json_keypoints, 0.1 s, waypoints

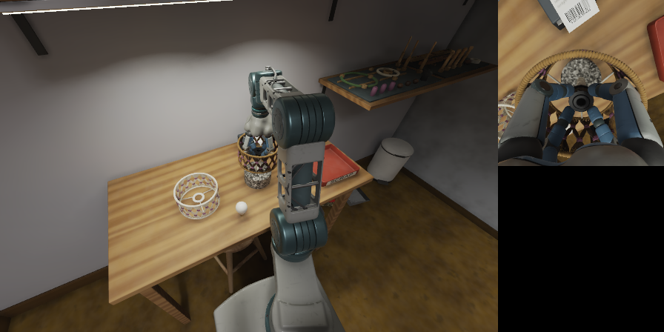R 590 -87 176, 0 0 -100, -93 -37 0, 39, tips 0 -28 158, 30 0 158, 0 30 158, -30 0 157. Base. Head -18 45. Camera 17 138 698, 67 -22 -71, -31 -95 0
{"arm": {"points": [590.0, -87.2, 296.3, 617.8, -76.4, 176.3, 562.9, -98.4, 176.2], "thumb": [0.0, -28.5, 157.9], "index": [29.6, 0.0, 158.1], "middle": [0.0, 29.6, 158.2], "ring": [-29.6, 0.0, 157.3]}, "base": [0.0, 0.0, 0.000], "head": [-0.313, 0.785]}

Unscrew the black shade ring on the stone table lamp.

{"arm": {"points": [590.3, -87.1, 296.4, 603.8, -70.9, 176.4, 577.6, -103.3, 176.3], "thumb": [0.0, -14.3, 151.6], "index": [6.9, 0.0, 147.9], "middle": [0.0, 7.3, 148.1], "ring": [-9.8, 0.0, 148.5]}, "head": [-0.318, 0.782]}
